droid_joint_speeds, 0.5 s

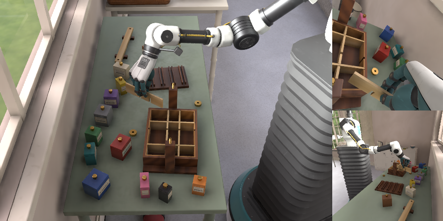R joints 35 21 67 43 -73 -42, 594 -337 122, 3 2 -100, 84 54 4, 1, tips 15 39 125, 24 55 126, 7 55 125, -10 43 56, -22 42 51. Torso joints 427. Base. Camera 951 629 1030, -30 -65 -70, -91 42 0

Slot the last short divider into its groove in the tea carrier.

[0.02, -0.27, 0.09, 0.00, -0.35, -0.44, 1.00, 0.000, 0.000, 0.000, 0.000, 0.000, 0.000, 0.000, 0.000, 0.000, 0.000, 0.000, 0.000, 0.000, 0.000, 0.000, 0.000, 0.000, 0.000, 0.000]
